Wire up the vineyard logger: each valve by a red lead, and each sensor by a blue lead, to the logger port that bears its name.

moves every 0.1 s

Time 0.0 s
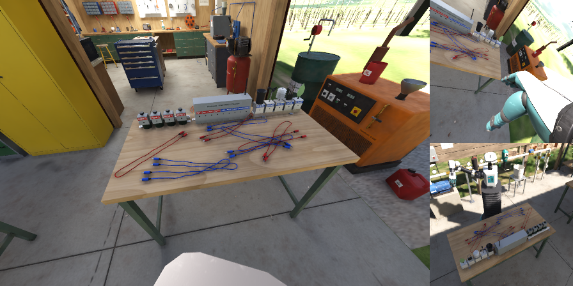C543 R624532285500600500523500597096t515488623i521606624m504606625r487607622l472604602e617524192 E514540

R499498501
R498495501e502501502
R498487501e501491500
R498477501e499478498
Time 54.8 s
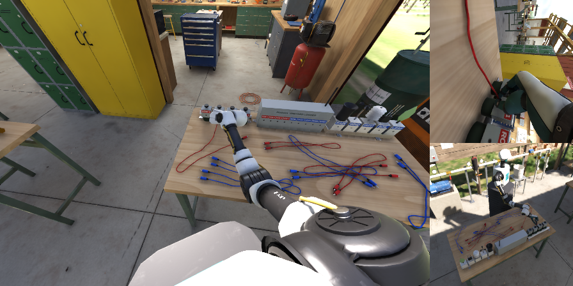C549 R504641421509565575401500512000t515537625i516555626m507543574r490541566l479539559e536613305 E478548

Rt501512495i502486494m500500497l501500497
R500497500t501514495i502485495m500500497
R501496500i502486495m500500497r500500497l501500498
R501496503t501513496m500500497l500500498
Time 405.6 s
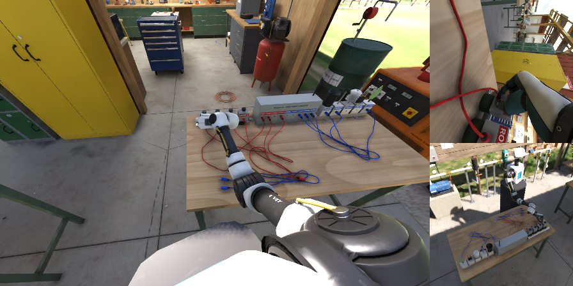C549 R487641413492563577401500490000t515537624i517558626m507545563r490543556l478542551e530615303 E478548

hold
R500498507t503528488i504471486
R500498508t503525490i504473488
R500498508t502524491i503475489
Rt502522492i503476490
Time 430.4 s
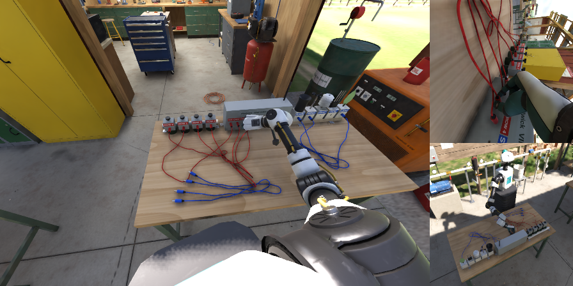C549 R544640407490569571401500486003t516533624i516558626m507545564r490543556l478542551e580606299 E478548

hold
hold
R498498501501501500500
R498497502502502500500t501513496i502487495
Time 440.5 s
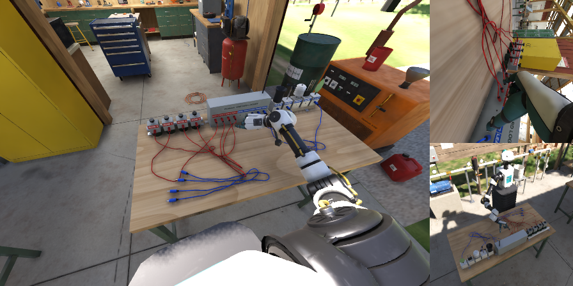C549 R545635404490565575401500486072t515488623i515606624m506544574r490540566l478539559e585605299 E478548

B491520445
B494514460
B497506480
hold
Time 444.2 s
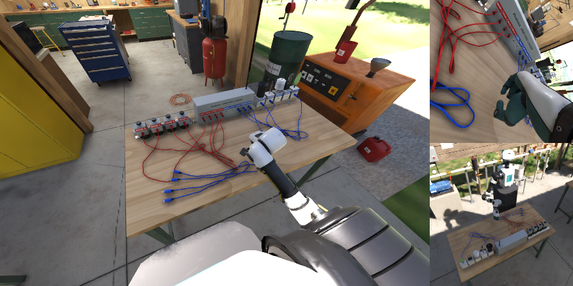C549 R552639363526596507475499597006t517531606i518561608m506544574r490540566l478539559e579621271 E478548

R503502481498533513500t500501499i500498499r501500499l501501499
R504502481500533513500t500501500i499500500r501500500l501500500
R504504482501533513500
R503506484502530511500i500501501l500500501
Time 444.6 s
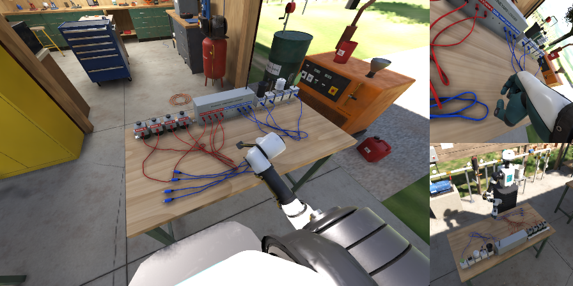C549 R553640356509600499519499598005t517532606i518561607m506544574r490540566l479539559e578623266 E478548

R502511488502524509500
R501514491502516506500
R500511494501508503500
hold
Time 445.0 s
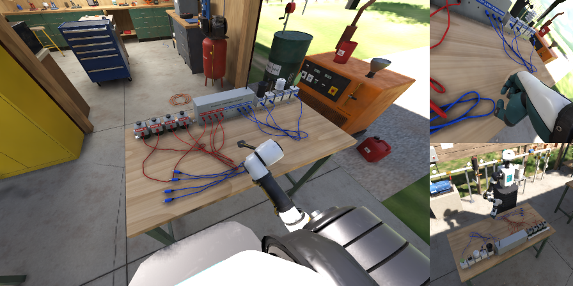C549 R554645352500600500542500591005t517533606i518561608m506544574r490540566l479539560e575625261 E478548

hold
hold
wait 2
R499499501
R498499501
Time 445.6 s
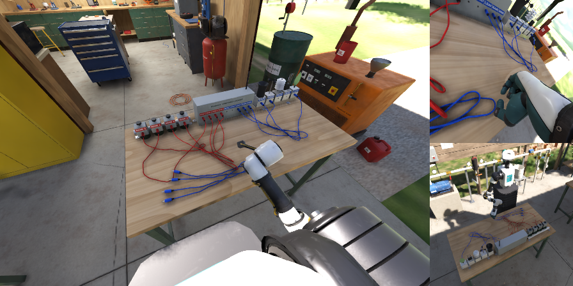C549 R554645352500600500542500591005t517533606i518561608m506544574r490540566l479539560e575625261 E478548

hold
hold
hold
R500509501500502500500
R501520501500504500500
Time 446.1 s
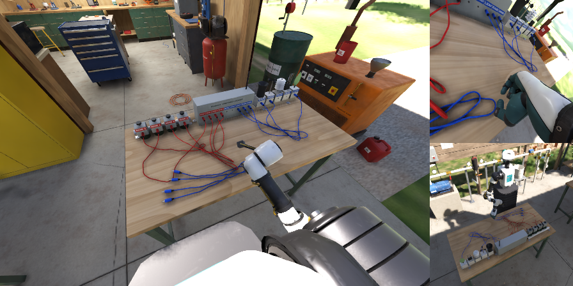C549 R554646353500600500543500591005t517533606i518561608m506544574r490540566l479539560e574626261 E478548

R502528501500506499500
R502526501500505499500
R501520501
R500512500
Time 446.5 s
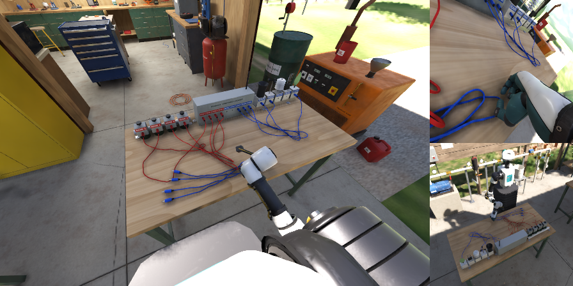C549 R555656353500600500548500588005t517533606i518561608m506544574r490540566l479539560e570628258 E478548

R499506500
R499503500
hold
R499500499500501500500
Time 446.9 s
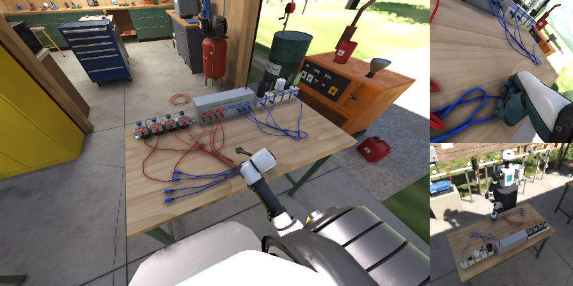C549 R555658353500600500548500588005t517533606i518560607m506544574r490540566l479539560e569628258 E478548

hold
Rt500505500i500496500
hold
Ri500495500
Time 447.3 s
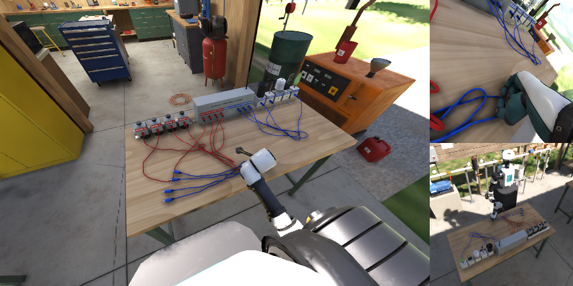C549 R555658353500600500549499587000t517536606i518558607m506544574r490540566l479539560e569628257 E478548

Ri500496500
Ri500496501
R498500500t500501500i501496500
Rt500502500i500496500
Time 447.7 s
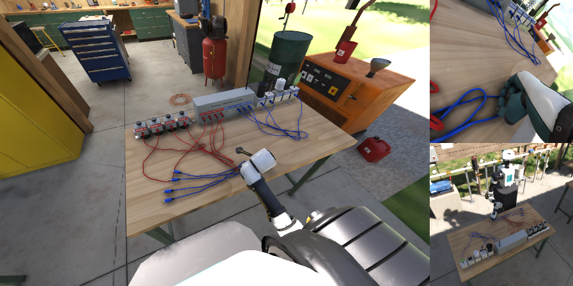C549 R555658353500600500549499587000t518538606i519554608m506544574r490540566l479539560e569628257 E478548

Rt500504500
Ri500496500
Rt500505500
R499500499t500501499i500499499
R499498499t501505497i501496497m500500499r500500498l500500498
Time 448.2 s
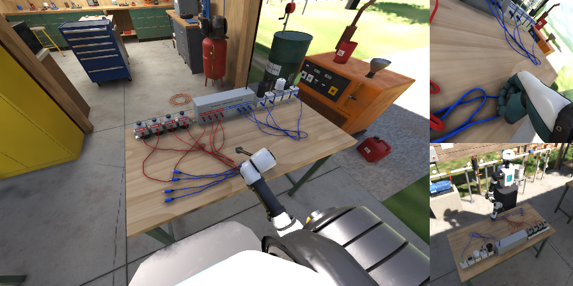C549 R555658353500600500549499587000t517539607i519553608m506544574r490540566l479539560e569628258 E478548

R499496499i501495497m500500497r500500497l501500497
R499492500
R499489500m500500497r500500497l501500497
R499488500m500500497r500500497
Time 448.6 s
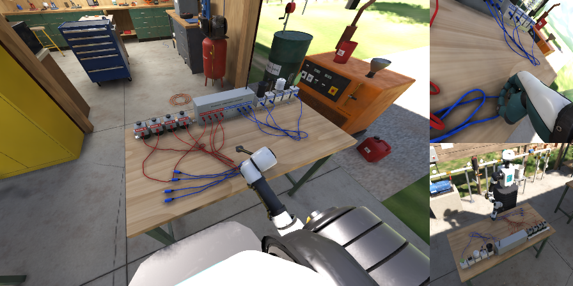C549 R555655353500600500549500587000t517539607i519552608m506544570r491540562l479539556e570628258 E478548

R499490499m500500497l500500498
Rm500500497r500500497l500500498
Rm500500497l500501498
R499499500m500500497r499501498
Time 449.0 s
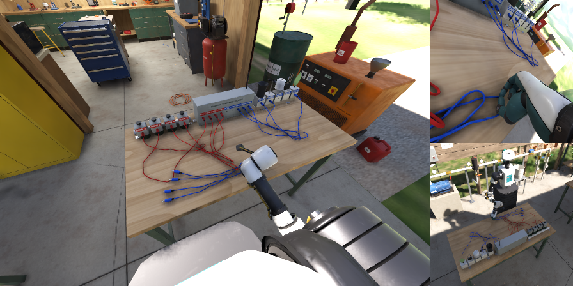C549 R555654353500600500549500587000t517539607i519552608m507544566r491540559l479540554e570628259 E478548

Rl500501499
R500498501t501506497i501494497l500501499
R507495505501499497500t501508496i501493496m500501499r500501499
R517491511502499494500t501509495i502492495m500501498r500501498l500501498
R527485518503500490500
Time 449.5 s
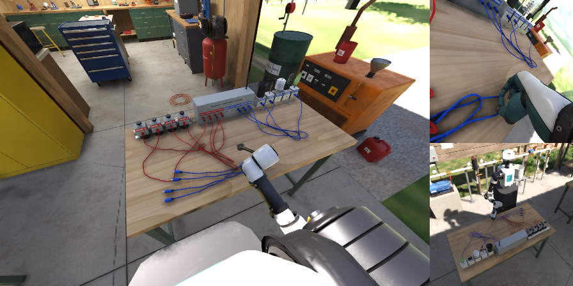C549 R558652355504600501548497588000t518539607i519552608m507545564r490541558l478541552e573626260 E478548

R534480522504500488500r500501499
R537476525505501486500r500501499
R538473525505501486500
R537470525505502486500i497493495r500501499
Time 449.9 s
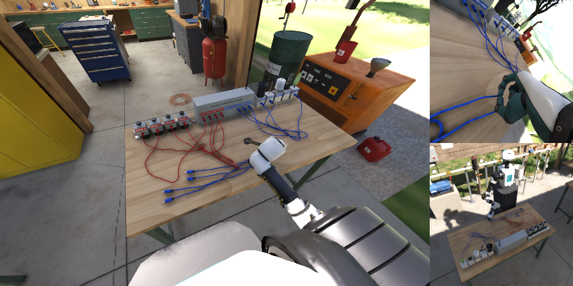C549 R572644364520598507547484587000t520539607i523552608m507545563r490542556l478542551e582621268 E478548

R537467524505502486500
R536465523505503487500
R535463522505503488500
R534461522506504489500
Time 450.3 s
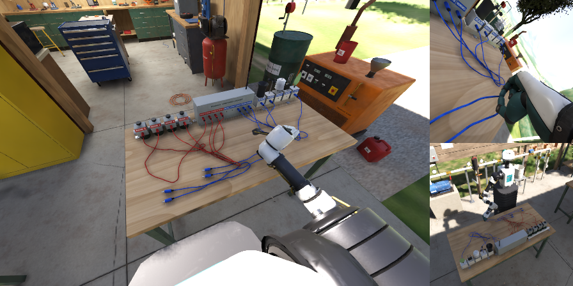C549 R587632373536592512547471584000t517540607i519553608m507545563r490543556l478542551e590613276 E478548

R532459521506505489500
R530457520506506490500
R529456519507506491500
R528454518508507492500
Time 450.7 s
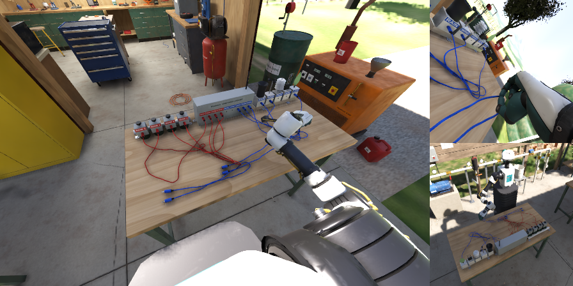C549 R600616382549586516548458577000t517540607i519553608m507545563r490543556l478542551e595605283 E478548

R527453516508508493500
R524451515509508494500
R523450514510509495500
R521450513511509496500
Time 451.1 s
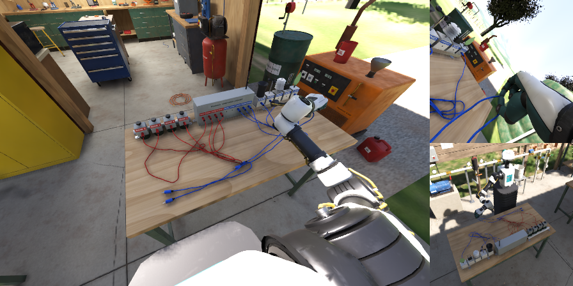C549 R610598388557580520552446567000t517540607i519553608m507545563r490543556l478542551e596599291 E478548

R520449513511509497500
R518447511511508498500
R516446510512507500500
R514445508513507501500
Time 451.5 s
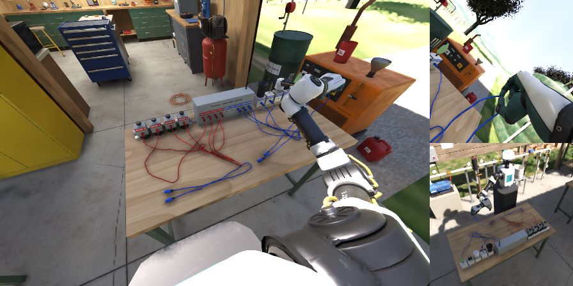C549 R618578393561575525557437552000t517540607i519553608m507545563r490543556l478542551e594594299 E478548

R513446508514506502500
R511445507514505502500
R510444506514504503500
R508443504514503504500
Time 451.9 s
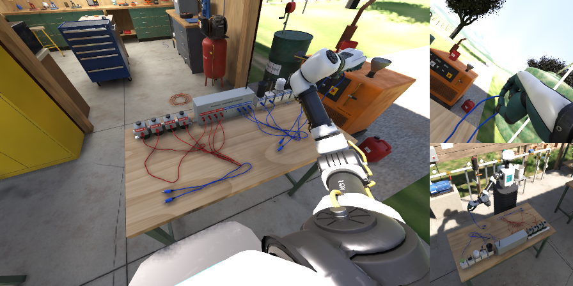C549 R623558397560573534563431536000t517540607i519553608m507545563r490543556l478542551e589588308 E478548

R506444502515502505500
R504446501515500504500
R502451500514499504500
R501459499511499503500
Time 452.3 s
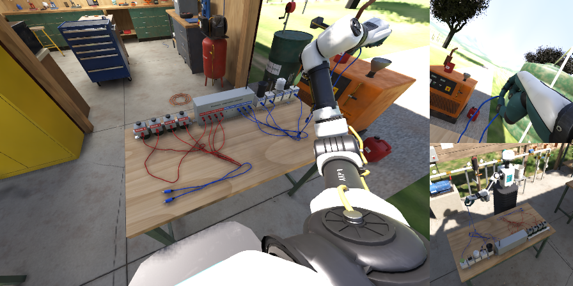C549 R625538399556569546568430522000t517540607i519553608m507545563r490543556l478542551e585580315 E478548

R500467499509499503500
R499480499
hold
R499497498501500500500
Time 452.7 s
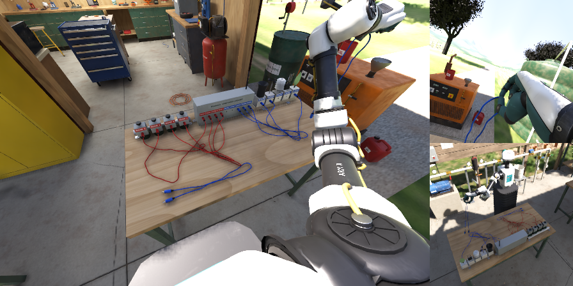C549 R625530399553567552570431517000t517540607i519553608m507545563r490543556l478542551e583577319 E478548

hold
hold
hold
hold
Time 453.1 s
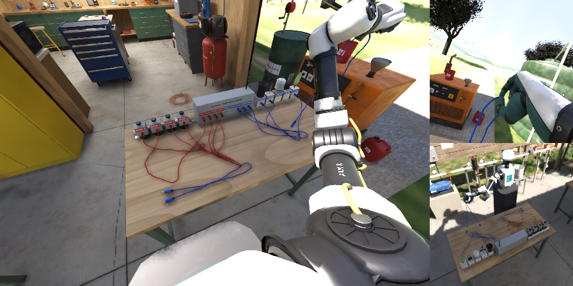C549 R625530399553567552570431517000t517540607i519553608m507545563r490543556l478542551e583577318 E478548

hold
R499497497
hold
hold
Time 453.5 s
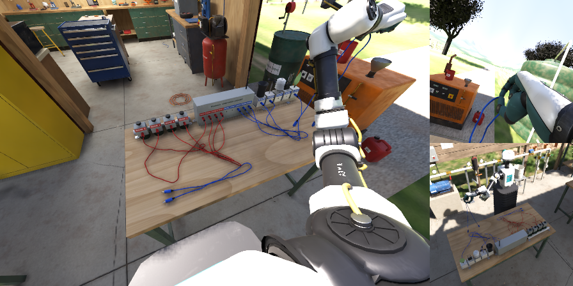C549 R625529399553566552570431517000t517540607i519553608m507545563r490543556l478542551e583577318 E478548

hold
hold
hold
hold
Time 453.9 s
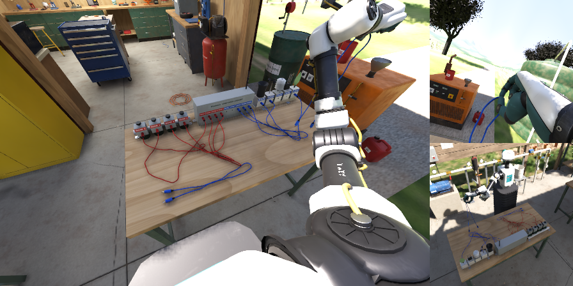C549 R625529398553567552570431517000t517540607i519553608m507545563r490543556l478542551e583577318 E478548

hold
hold
hold
hold
